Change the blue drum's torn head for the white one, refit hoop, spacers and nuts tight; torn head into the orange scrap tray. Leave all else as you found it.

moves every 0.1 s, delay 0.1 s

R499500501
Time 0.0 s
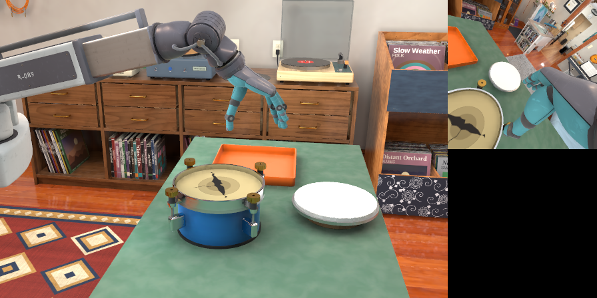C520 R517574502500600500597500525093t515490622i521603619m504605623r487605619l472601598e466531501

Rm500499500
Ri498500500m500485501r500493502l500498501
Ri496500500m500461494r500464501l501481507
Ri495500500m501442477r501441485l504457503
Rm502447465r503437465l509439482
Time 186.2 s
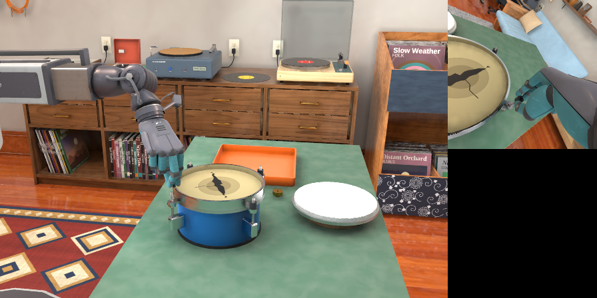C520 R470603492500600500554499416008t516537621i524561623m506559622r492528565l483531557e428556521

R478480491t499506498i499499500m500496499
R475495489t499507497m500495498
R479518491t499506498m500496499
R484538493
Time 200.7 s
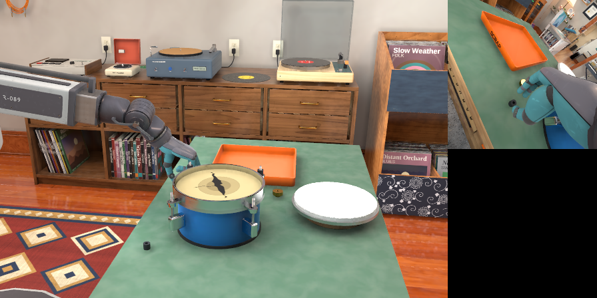C520 R471630559500600499594500534028t515526622i524570623m506570622r492532579l482532570e421580548

R501447499500495500500t500504499i500499500m500499500l501500500
R502444498501494500500t500498500i500499500l500500501
R502442497501493500500
R502442495500492500500
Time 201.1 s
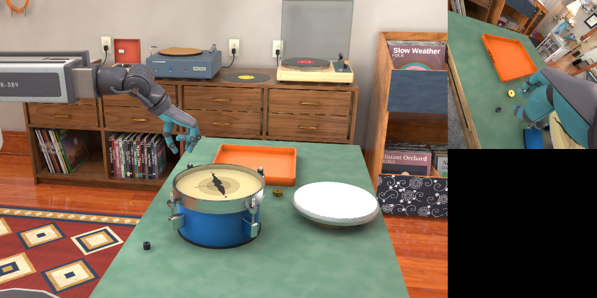C520 R471607559501600500591500541024t515529622i524568623m506568622r492532578l482532570e422562546

R503443493500492501500
R505448490500493501500
R506457486500494500500
R507477479501494500500
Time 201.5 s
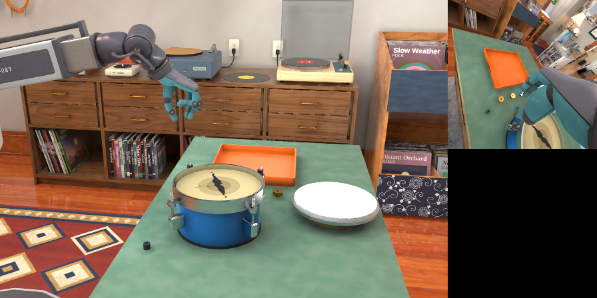C520 R472583555500600499586500551026t515527622i524568623m506568622r492532578l482532570e425542542

R509500473501495500500
R510524471500495500500
R509540473500495500500
R508546478500495500500
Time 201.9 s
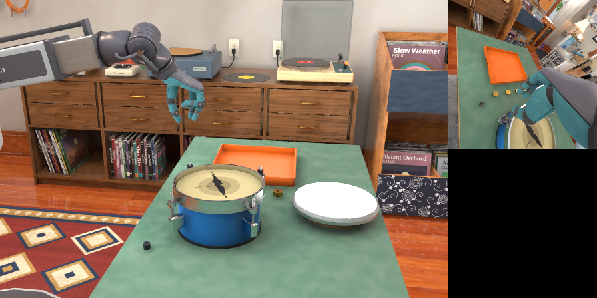C520 R476586544500600500582500558026t515527622i524568623m506568622r492532578l482532570e430540531

R506543483500495500500
R504535489
R502526493499498500500
R501514498
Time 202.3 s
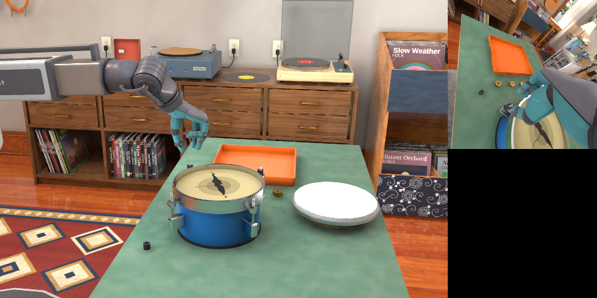C520 R478602537500600500578500562026t515527622i524568623m506568622r492532578l482532570e434554524

hold
R500501500
hold
R500502500
R500506500
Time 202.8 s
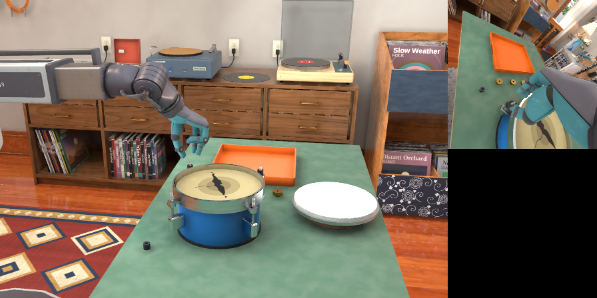C520 R478604537500600499578500563026t515527622i524568623m506568622r492532578l482532570e434557523

R500511500
R500517500
R499520500
R500518500
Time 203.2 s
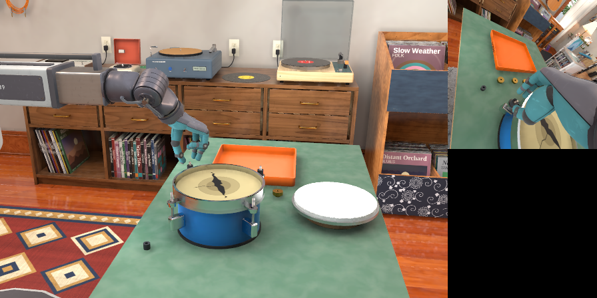C520 R478609537500600499578500563026t515527622i524568623m506568622r492532578l482532570e434560523

R500513500
hold
R500503500
Rt500501500i500499500m500499500
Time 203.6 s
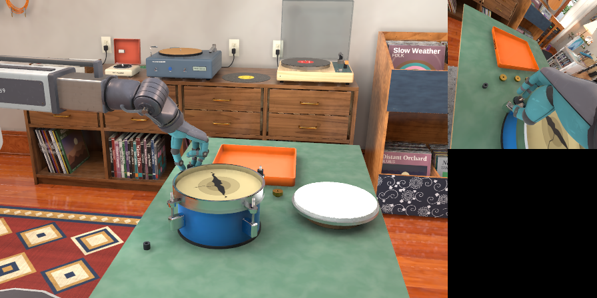C520 R478614537500600499578500563026t515527622i524568623m506568622r492532578l482532570e434565523

Rt500504500i500496500m500496500
Rt500508500i500493499m500492500
Rt500502500i500497500m500495500
Rt500504499i500498500m500499500r500499499l501500499
Rt500499500i500502500m501500500r499500500l501500500
